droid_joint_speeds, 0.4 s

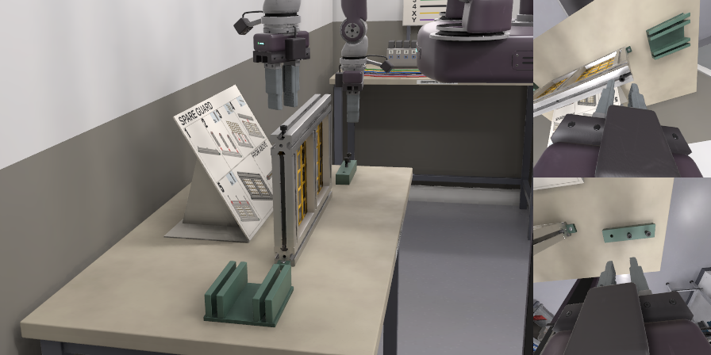R joints 35 57 5 119 -36 0 -2, 328 -373 173, 0 0 -100, 7 -100 0, 28. L joints 3 14 33 109 0 24 143, 382 204 315, 0 0 -100, 56 83 0, 28. Torso joints 961. Base. Camera 99 1432 537, 24 -93 -28, -97 -24 -3

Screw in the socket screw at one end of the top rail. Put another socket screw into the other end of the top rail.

[0.26, 0.48, -0.40, -0.37, 1.57, 0.30, -1.85, 0.70, 0.00, 0.01, -0.10, 0.06, 0.00, 0.03, 0.00, 0.70, -0.016, 0.000, 0.000, 0.000]
